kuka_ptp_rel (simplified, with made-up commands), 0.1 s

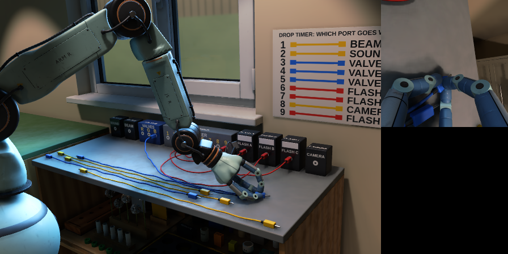R joints 27 46 110 36 -34 53, 475 -376 18, 42 -64 -64, -55 -74 38, 5, tips 0 -12 145, 4 2 142, -11 9 146. Torso joints 236. Base. Camera -403 -844 484, 76 60 -27, 61 -79 -6

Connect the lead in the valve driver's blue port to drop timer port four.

PTP_REL {A1 0.01, A2 -0.30, A3 0.17, A4 0.08, A5 0.09, A6 -0.11}
GRIP(0.0)
SET_thumb({thumb_x 0.0, thumb_y 2.0, thumb_z -1.0})
SET_index({index_x -2.0, index_y -1.0, index_z -1.0})
SET_middle({middle_x 2.0, middle_y -1.1, middle_z -2.0})
